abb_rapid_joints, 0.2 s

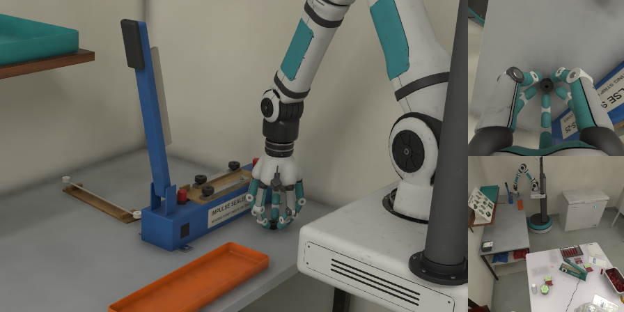R joints 17 26 126 -1 27 2, 459 -120 823, 0 -1 -100, 95 -31 0, 36, tips 0 -25 146, 25 -8 147, 16 21 147, -16 21 147, -25 -8 147. Torso joints 650. Base. Camera -454 1107 1498, 61 -72 -33, -75 -66 5
MoveAbsJ [16.7,26.4,125.9,-0.5,27.3,1.8], vmax, fine, tool0;
g_MoveTo 36.0;
Set_thumb [0.0,-25.4,146.4];
Set_index [24.6,-8.0,146.9];
Set_middle [15.7,20.8,146.9];
Set_ring [-15.6,21.3,146.9];
Set_little [-25.1,-8.4,147.0];
Set_torso [649.7];
Set_base [0.0,0.0,0.0];

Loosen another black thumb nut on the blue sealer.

MoveAbsJ [16.8,21.8,125.5,-0.1,32.5,16.3], vmax, fine, tool0;
g_MoveTo 36.2;
Set_thumb [0.0,-25.4,146.3];
Set_index [24.5,-7.8,146.9];
Set_middle [15.5,20.8,146.9];
Set_ring [-15.6,21.1,147.0];
Set_little [-24.7,-8.2,146.2];
Set_base [0.0,0.1,0.0];
